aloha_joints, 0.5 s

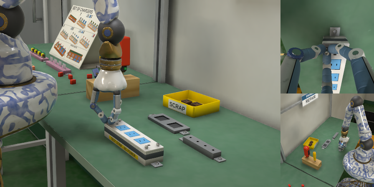R joints 51 27 -6 141 12 14 -14, 217 -241 54, -1 1 -100, 59 -81 -1, 5, tips 0 -12 145, 10 5 145, -8 4 145. Torso joints 589. Base. Camera -674 -937 467, 80 53 -28, 56 -83 3
[0.895, 0.470, -0.105, 2.454, 0.210, 0.236, -0.249, 0.04, 0.000, -0.012, 0.145, 0.010, 0.005, 0.145, -0.008, 0.004, 0.145, 0.589, 0.000, 0.000, 0.000]

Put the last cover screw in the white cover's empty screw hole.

[0.893, 0.465, -0.108, 2.455, 0.209, 0.241, -0.247, 0.18, 0.000, -0.021, 0.146, 0.020, 0.012, 0.147, -0.020, 0.011, 0.147, 0.589, 0.000, 0.000, 0.000]
